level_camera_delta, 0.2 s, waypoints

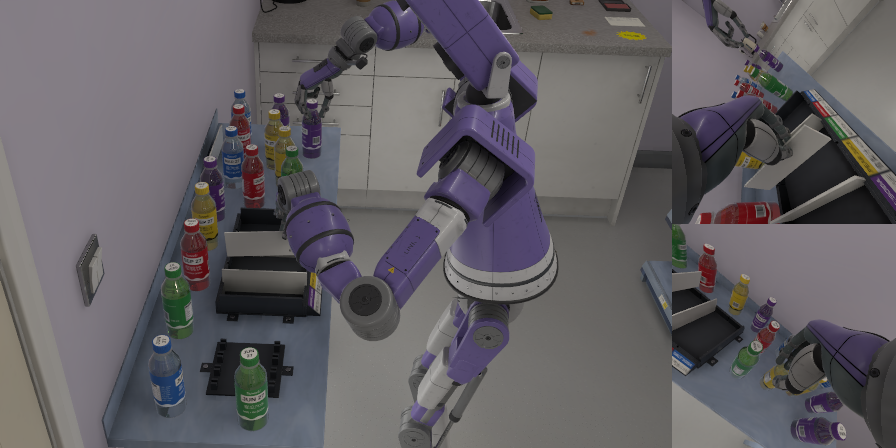R -31 838 1669, 0 100 0, -99 0 -11, 17, tips 15 31 125, 24 63 126, 6 63 126, -10 40 66. L -85 953 1315, -26 96 7, -3 6 -100, 0, tips 15 -40 124, 24 -54 125, 7 -55 125, -10 -43 56. Base. Camera 1082, 1 58 82, 100 -3 0

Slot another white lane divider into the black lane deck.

R500500500500500500501t500500500r500500500 L500511501500500500500t501488496i499506497m500504498r500500500 B499500500
